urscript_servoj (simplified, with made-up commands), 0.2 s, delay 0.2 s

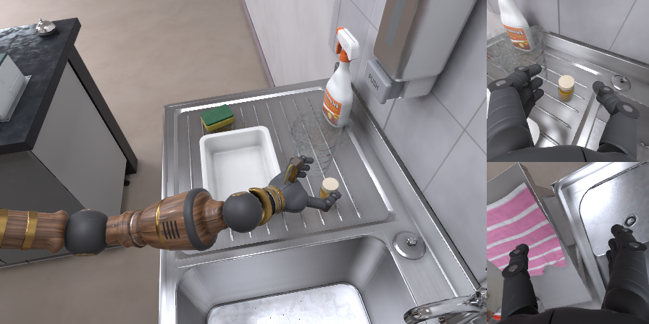R joints 53 0 61 0 -115 -90, 700 -237 1114, 0 0 -100, 0 100 0, 126, tips 0 -75 145, 23 74 147, 0 74 147, -23 74 147. L joints 35 22 71 154 55 -44, 764 577 1137, 63 66 -41, 72 -70 -2, 81, tips 0 50 145, 23 -49 146, 0 -49 147, -23 -49 147. Torso joints 907. Camera 710 144 1735, -17 61 -77, 98 17 -8
right: servoj([0.9337, -0.0002, 1.0732, -0.0007, -2.0067, -1.5708])
right: rq_move(0)
right: set_thumb([0.000, -0.075, 0.145])
right: set_index([0.023, 0.074, 0.147])
right: set_middle([0.000, 0.074, 0.147])
right: set_ring([-0.023, 0.074, 0.147])
left: servoj([0.6053, 0.3802, 1.2310, 2.6937, 0.9669, -0.7764])
left: rq_move(91)
left: set_thumb([0.000, 0.050, 0.145])
left: set_index([0.023, -0.049, 0.146])
left: set_middle([0.000, -0.049, 0.147])
left: set_ring([-0.023, -0.049, 0.147])
set_torso([0.907])

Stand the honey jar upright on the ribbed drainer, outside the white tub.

right: servoj([0.9327, 0.0000, 1.0753, -0.0002, -2.0071, -1.5709])
left: servoj([0.6008, 0.3807, 1.2512, 2.6961, 0.9822, -0.7822])
left: rq_move(90)
